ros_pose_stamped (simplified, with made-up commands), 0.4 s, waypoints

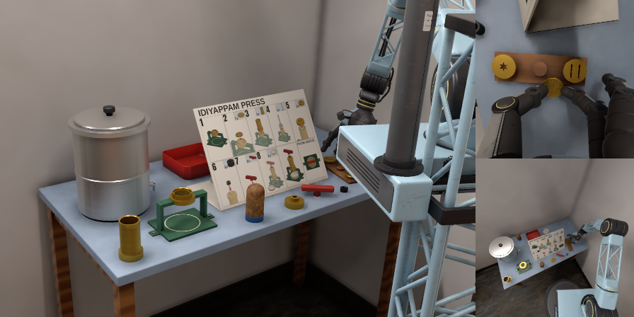R 740 -35 32, -7 28 -96, 97 24 0, 22, tips 0 -24 175, 30 96 176, 0 21 177, -30 96 176. Camera -955 686 768, 90 -18 -38, -19 -98 3
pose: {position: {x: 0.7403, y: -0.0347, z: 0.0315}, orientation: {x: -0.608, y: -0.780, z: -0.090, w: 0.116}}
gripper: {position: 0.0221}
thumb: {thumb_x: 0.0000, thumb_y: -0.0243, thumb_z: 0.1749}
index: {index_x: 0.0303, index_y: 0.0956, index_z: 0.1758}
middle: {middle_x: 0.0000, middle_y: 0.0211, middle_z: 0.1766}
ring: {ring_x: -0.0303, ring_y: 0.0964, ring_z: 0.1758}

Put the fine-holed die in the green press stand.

pose: {position: {x: 0.7408, y: -0.0384, z: 0.0439}, orientation: {x: -0.612, y: -0.778, z: -0.087, w: 0.110}}
gripper: {position: 0.0074}
thumb: {thumb_x: 0.0000, thumb_y: -0.0162, thumb_z: 0.1718}
index: {index_x: 0.0303, index_y: 0.0949, index_z: 0.1759}
middle: {middle_x: 0.0000, middle_y: 0.0092, middle_z: 0.1724}
ring: {ring_x: -0.0303, ring_y: 0.0943, ring_z: 0.1758}
